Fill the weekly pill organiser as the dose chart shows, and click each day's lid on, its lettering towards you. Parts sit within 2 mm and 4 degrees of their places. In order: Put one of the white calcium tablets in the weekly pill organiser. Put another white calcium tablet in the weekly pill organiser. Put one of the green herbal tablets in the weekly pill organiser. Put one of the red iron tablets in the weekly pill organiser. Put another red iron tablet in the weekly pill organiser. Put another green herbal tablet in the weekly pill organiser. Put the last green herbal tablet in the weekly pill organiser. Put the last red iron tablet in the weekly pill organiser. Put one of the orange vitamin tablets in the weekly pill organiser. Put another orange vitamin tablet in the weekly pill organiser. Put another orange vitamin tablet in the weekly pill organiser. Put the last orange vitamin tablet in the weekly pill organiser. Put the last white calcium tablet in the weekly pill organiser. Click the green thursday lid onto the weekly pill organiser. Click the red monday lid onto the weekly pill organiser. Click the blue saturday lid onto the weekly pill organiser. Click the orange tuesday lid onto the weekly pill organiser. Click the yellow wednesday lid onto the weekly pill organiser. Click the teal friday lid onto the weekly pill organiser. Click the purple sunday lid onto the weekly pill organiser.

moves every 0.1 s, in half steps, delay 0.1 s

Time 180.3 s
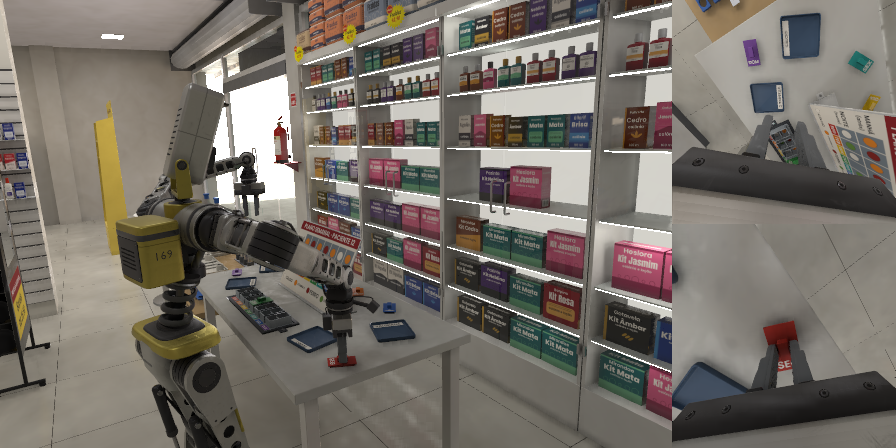C512 R496641514500600500508500400018e466550459 L411577689500600500598500482032e343539674

hold
R500500500500500500495
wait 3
R500472500e485502492
R498442505e472502485
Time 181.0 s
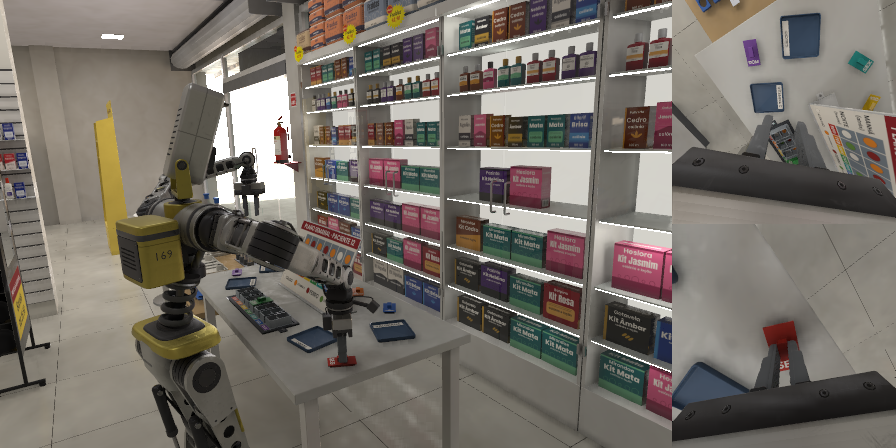C512 R496640514500600500508500400013e466550459 L411577689500600500598500482032e343539674

R496422531e488502495 Le497496499
R493418562500498500500e521512510
R491436594500494500500e562520534
R487464616501492502500 L500500500500500500500
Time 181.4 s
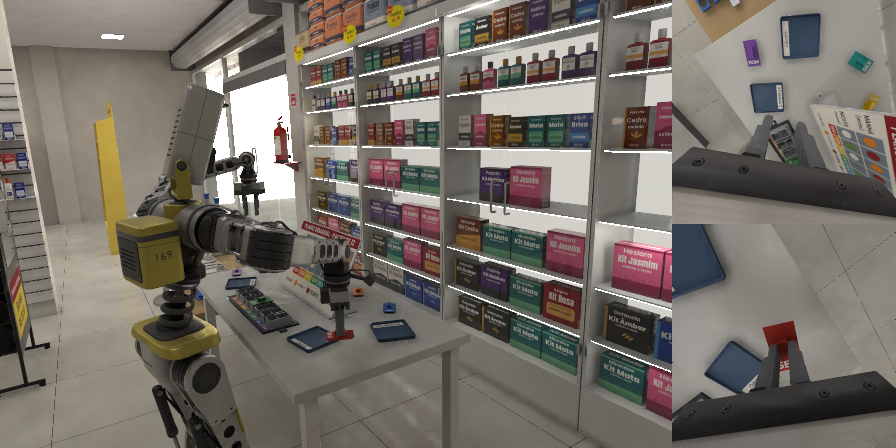C512 R495624523501600500509500400013e465551458 L411577689500600500598500482032e343539674

R482484628501490502500
R477496628500490500500e606534603
R466500624500490500500e596528615
R456502621500490500500 L500502500
